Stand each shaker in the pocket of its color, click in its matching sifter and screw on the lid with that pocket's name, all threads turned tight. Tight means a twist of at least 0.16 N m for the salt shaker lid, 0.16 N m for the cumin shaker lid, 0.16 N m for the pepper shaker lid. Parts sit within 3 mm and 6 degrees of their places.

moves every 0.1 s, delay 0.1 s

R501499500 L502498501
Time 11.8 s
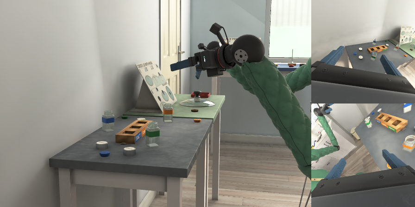C510 R563545731474549417421539548110e669587831 L523524555428526565568508573110e636612515

L501498505500499500500
L499499512500496499500
R502498501 L496501522500492497500
L494503533500487495500
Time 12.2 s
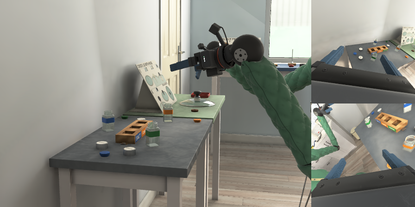C510 R563546731474549417421539548110e668587831 L522524558426526562565507575110e636612515

L492508539500483493500
L490512539500482493500
L488517536500482493500
L488520534500483494460
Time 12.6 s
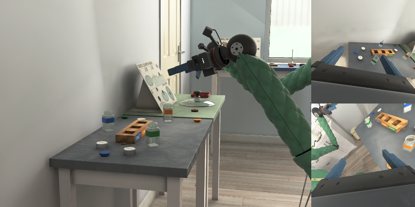C510 R563545731474549417421539548110e668587831 L518529574416534543546501589110e634608512

L488521534500483494500
L487523534501482493500e469486501
L488522533500482493500e464484503
L489522533500483493500
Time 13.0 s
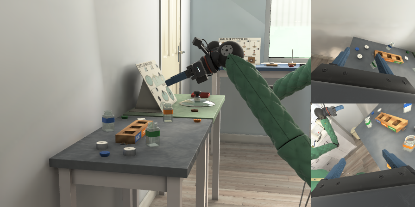C510 R563545731474549417421539548110e668587831 L512540589412543520521497598070e624602511

L490519532500484493500e457478506
L491517530500485494500e457463497
L492515528500487495500e459452492
L493513525500491496500e465462497
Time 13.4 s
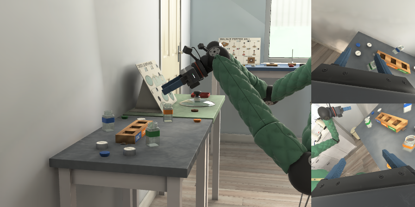C510 R563546731474549417421539547110e668587831 L507549602414551499497496600070e608592512

L495509521501495498500e474485509
L498505514e485501511
L500501507e493505508
Le497504505
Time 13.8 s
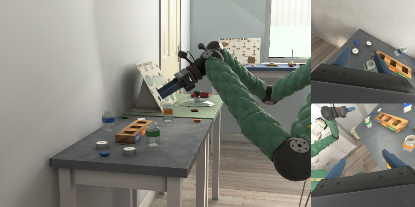C510 R563545731474549417421539547110e668587831 L505553609416553493489496599070e597582512

hold
hold
hold
hold
hold
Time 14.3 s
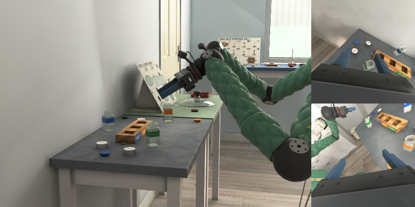C510 R563545731474549417421539548110e668587831 L504553610416554494490496599070e597583513

L502497500
hold
L502497501
hold
hold
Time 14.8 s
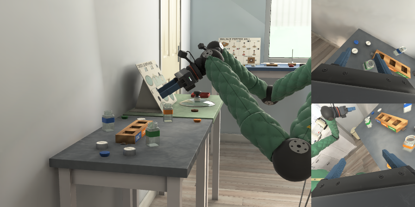C510 R563545731474549417421539548110e668587831 L505552610416553494490496599070e597583513

L500503504500498499500
L499508507500496498500e488498508
L499511510500494497500e483489506
L499510509499494498500e483488506
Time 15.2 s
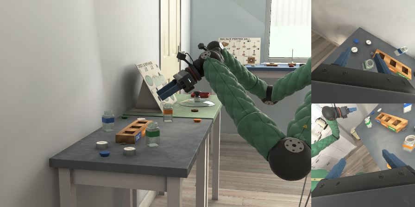C510 R563545731474549417421539548110e668587831 L504555612417555490486496599070e595583514

L500506506500496499500e488491505
L500502503500498499500e492492501
L501499501e495495501
hold
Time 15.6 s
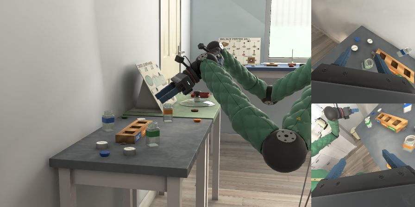C510 R563545731474549417421539548110e668587831 L503558614419557486480497598070e590577515

hold
hold
Le498497500
Le497484494
Le496476490
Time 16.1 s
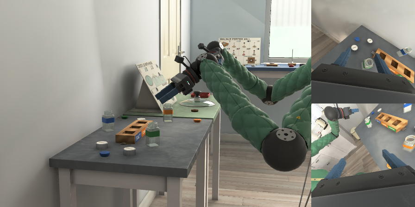C510 R563545731474549417421539548110e668587831 L503558614419557486481497598070e590575514

Le495473490
Le496475492
Le496476494
Le496478495
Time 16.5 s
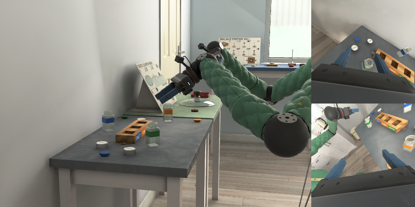C510 R563545731474549417421539548110e668587831 L503558614419557486480497598070e589563509

Le496480496
Le497482496
Le497484497
Le497484497
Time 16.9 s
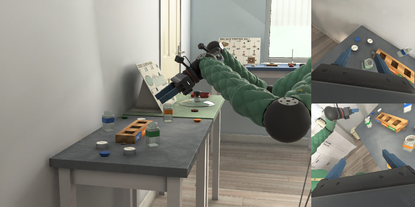C510 R563545731474549417421539548110e668587831 L503558614419557486481497598070e588552506

Le496487500
Le496486500
Le497489499
Le497488499
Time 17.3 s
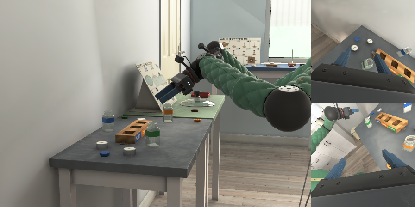C510 R563545731474549417421539548110e668587831 L503558614419557486481497598070e588544504

Le496488501
hold
Le496492502
Le497491500
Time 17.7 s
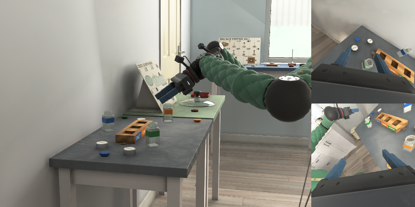C510 R563545731474549417421539548110e668587831 L503558614419557486481497598070e588539503

Le497489500
hold
Le496492502
hold
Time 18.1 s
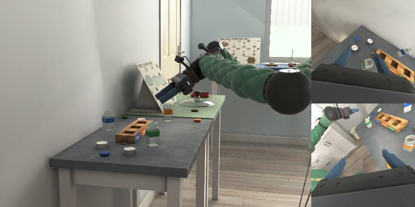C510 R563545731474549417421539548110e668587831 L503558614419557486481497598070e588534503

Le496491502
hold
Le496491502
hold
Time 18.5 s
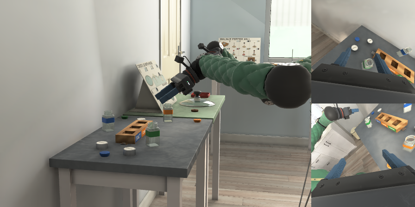C510 R563545731474549417421539548110e669587831 L503558614419557486481497598070e587530502

Le496492502
Le496491502
hold
Le496493502
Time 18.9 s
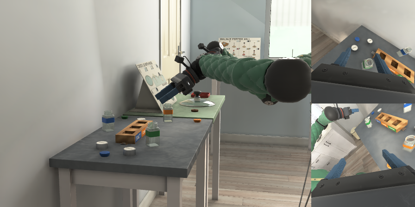C510 R563545731474549417421539548110e668587831 L503558614419557486481497598070e587526502

Re499500499 Le496491503
hold
Le497492502
Le497492502
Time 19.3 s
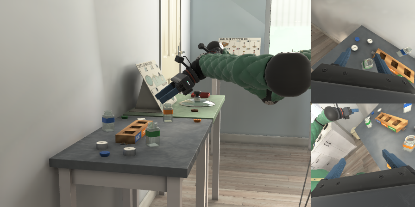C510 R563545731474549417421539548110e669586831 L503558614419557486481497598070e587523502

hold
hold
L500503503500498500500
L499509508500496499500
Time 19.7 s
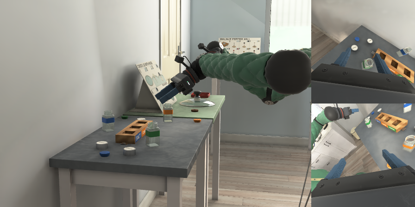C510 R563545731474549417421539548110e669586831 L503558614419557486481497598070e587521502

L497517515500492497500e468501525
L496523519500487495500e459501534
L495526521500485494500e457504540
L496525521500486494500e461506539
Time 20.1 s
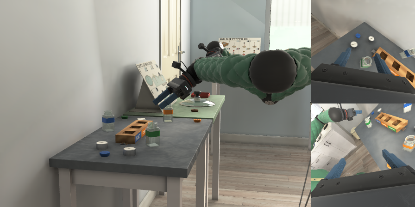C510 R563545731474549417421539548110e669586831 L502565620424560477469498595070e576522511

R502498500 L498519517500489496500
L499514512500493498500
L500506506500497499500
L501502503
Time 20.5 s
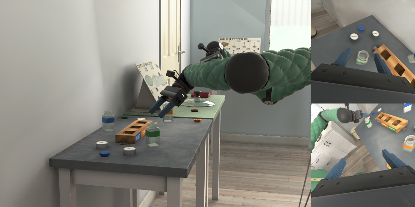C510 R563546731474549417421539547110e668586831 L500575627432565465454500589070e565524523

hold
hold
hold
hold
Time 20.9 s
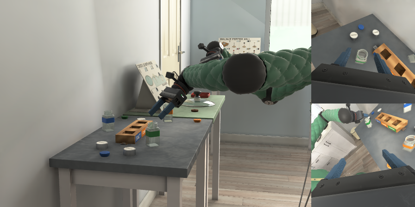C510 R563545731474549417421539548110e669586831 L500576627433565465453500588070e564524525

L499505500
L496512499
L493520498
L492524497
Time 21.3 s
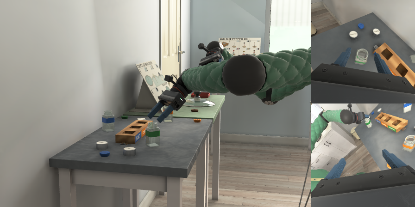C510 R563545731474549417421539548110e669586831 L498580627433565464453500588070e564526525

L492527496e496507505
L492525496
L494519497
L497513498
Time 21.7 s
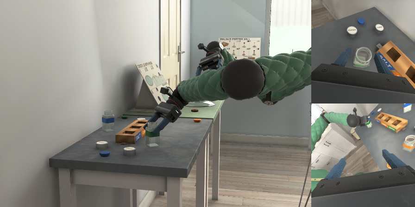C510 R563546731474549417421539548110e668587831 L494592625433565464453500588070e563529525

L499506499
L500501500
hold
L501498500500500500460
L501498500500500500460
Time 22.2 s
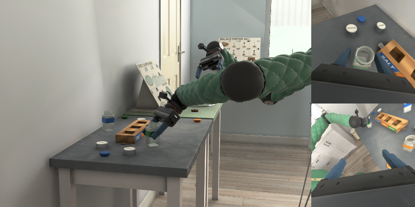C510 R563545731474549417421539548110e668587831 L493595625433565465453500588070e563530526

L501498500500500500460
L501498501500500500460
L501498501500500500490
L501498500500500500490
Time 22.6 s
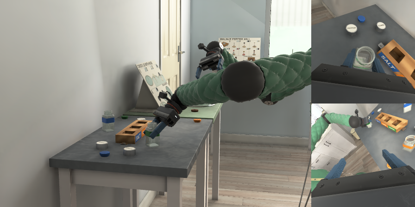C510 R563545731474549417421539548110e668587831 L493595625433566465453500588043e563530526

L501498500500500500490
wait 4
L501491504500502501500
L500483509500505501500
L497476522500509500500
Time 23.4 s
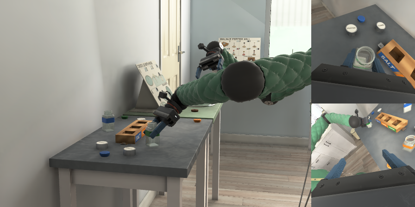C510 R563545731474549417421539548110e668587831 L493594625433565465454500589043e563530526

L494474536500512500500
L491475546500514500500e481493525
L490479551500516500500e480493527
L491484551500516500500e480494529
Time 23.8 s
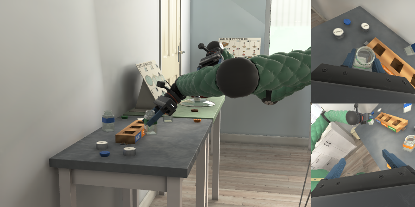C510 R563545731474549417421539548110e669586831 L490584639428565477469500595043e559527531

L491487552500516500500
L490488553500516501500
L491491555501516501500
L491494554501515500500e481498535
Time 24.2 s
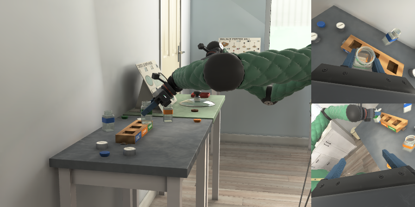C510 R563545731474549417421539548110e668587831 L486579661425565494492501600043e552525542

L491497554500516500500
L492501553500516500500
L493507550500515500500
L495510536501509500500e488506529
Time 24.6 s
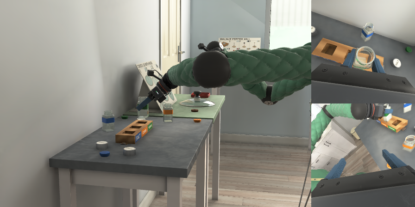C510 R563546732474549417421539548110e669586831 L482579684425566511515500599043e545524555

L497512521
L499509509
L501504503
hold
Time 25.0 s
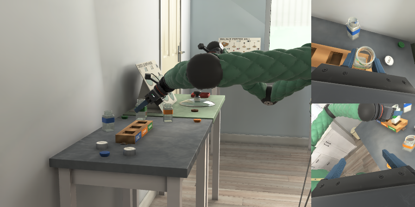C510 R563546732474549417421539547110e668587831 L480583695427566518523500597043e542526563

L501499499
hold
L501499500
hold
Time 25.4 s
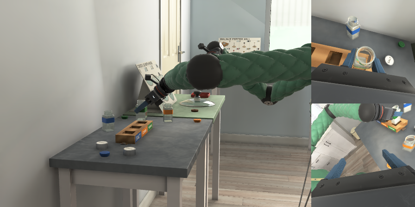C510 R563545732474549417421539548110e668587831 L480584695427566518523499597043e542527563

L501498500
L501498500
L501500501
L501501501
L501502501
L501503501
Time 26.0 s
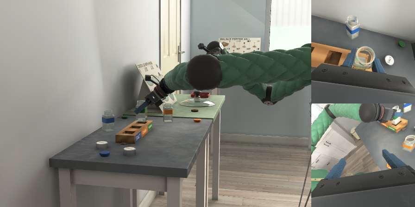C510 R563545732474549417421539548110e668587831 L480585696427566518523499597043e542527563

L501503500
L501503500
L501504500
L502504500
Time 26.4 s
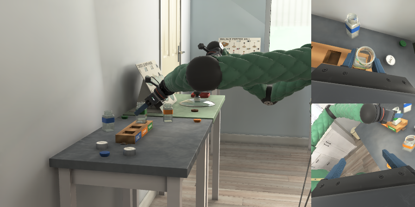C510 R563545732474549417421539548110e668587831 L480587696427566518523499597043e542528563

L502504500
L501504500
L501504500
L501504500
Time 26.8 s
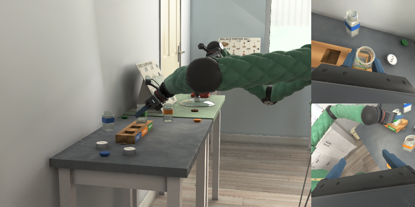C510 R563545732474549417421539548110e668587831 L480589696427566518523500597043e542530564

L501503500
L501503500
L501504500
L501503500
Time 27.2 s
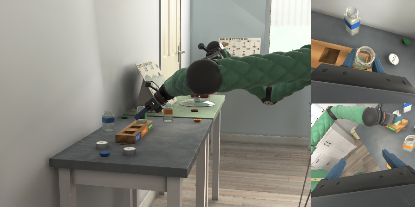C510 R563545732474549417421539548110e668587831 L480592696427566518523499597043e542531564

hold
hold
L501500500499501500527
hold
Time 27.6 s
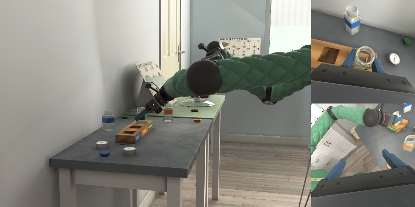C510 R563545732474549417421539548110e668587831 L480593696426565518523500597043e542532564

L501500500500500500500
hold
hold
hold
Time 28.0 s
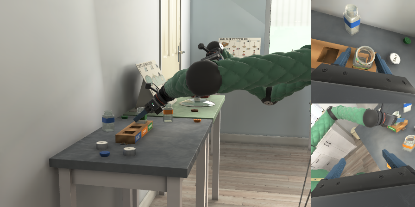C510 R563546732474549417421539547110e668587831 L480593696426565518523500597070e542532564

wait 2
L505489499e499496502
L510479498e500491499
L517465498e500486498
L522457499e500483497
